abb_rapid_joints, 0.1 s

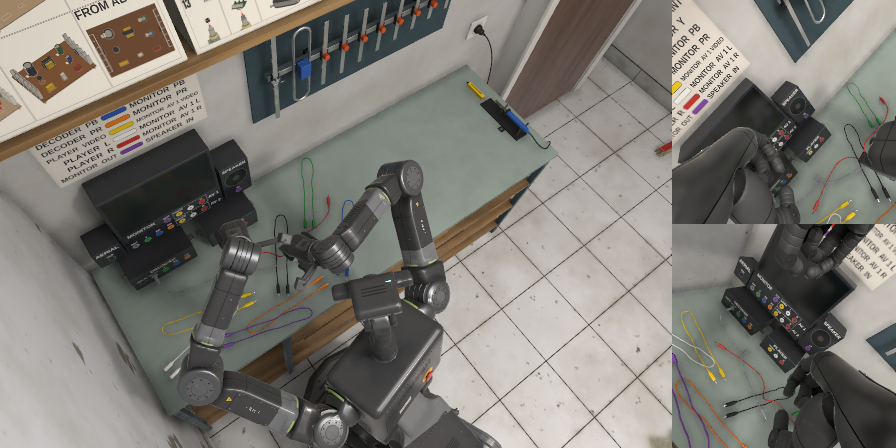R joints 143 27 -79 117 -83 99 -89, 399 -42 327, 0 0 -100, 100 0 0, 8, tips 18 31 106, 18 64 108, 7 43 74, -10 40 66, -22 39 60. L joints 130 22 -60 84 89 -102 36, 501 43 427, 0 0 -100, -87 50 0, 8, tips 18 -30 106, 18 -63 107, 6 -44 74, -10 -40 66, -22 -39 60. Torso joints 136. Base. Camera 53 339 1604, 24 -38 -89, -77 -63 6
T_ROB_R: MoveAbsJ [142.6,27.4,-79.2,117.0,-83.3,99.4,-89.4], vmax, fine, tool0;
T_ROB_R: g_MoveTo 8.0;
T_ROB_R: Set_thumb [17.5,30.6,106.2];
T_ROB_R: Set_index [18.0,63.8,108.0];
T_ROB_R: Set_middle [6.6,43.3,74.3];
T_ROB_R: Set_ring [-9.9,40.1,66.4];
T_ROB_R: Set_little [-21.6,39.1,59.9];
T_ROB_L: MoveAbsJ [129.8,21.7,-59.5,83.9,88.9,-101.5,36.4], vmax, fine, tool0;
T_ROB_L: g_MoveTo 8.2;
T_ROB_L: Set_thumb [17.5,-30.4,106.2];
T_ROB_L: Set_index [17.8,-63.4,107.5];
T_ROB_L: Set_middle [6.2,-43.7,74.2];
T_ROB_L: Set_ring [-9.8,-40.2,65.9];
T_ROB_L: Set_little [-21.6,-38.9,59.9];
Set_torso [136.0];
Set_base [0.0,0.0,0.0];

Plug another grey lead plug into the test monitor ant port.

T_ROB_R: MoveAbsJ [142.6,27.5,-79.2,117.1,-83.3,99.4,-89.5], vmax, fine, tool0;
T_ROB_R: g_MoveTo 8.4;
T_ROB_R: Set_thumb [17.6,30.9,105.9];
T_ROB_R: Set_index [18.1,63.9,108.1];
T_ROB_R: Set_middle [6.6,43.3,74.5];
T_ROB_R: Set_ring [-9.9,40.2,66.5];
T_ROB_R: Set_little [-21.3,39.1,59.5];
T_ROB_L: MoveAbsJ [129.8,21.6,-59.5,83.9,88.9,-101.5,36.4], vmax, fine, tool0;
T_ROB_L: g_MoveTo 8.8;
T_ROB_L: Set_thumb [17.6,-30.3,106.2];
T_ROB_L: Set_index [17.7,-63.5,107.5];
T_ROB_L: Set_middle [6.6,-43.8,74.2];
T_ROB_L: Set_ring [-9.8,-40.2,66.6];
T_ROB_L: Set_little [-21.4,-39.0,60.0];
Set_base [0.5,-0.5,-0.2];
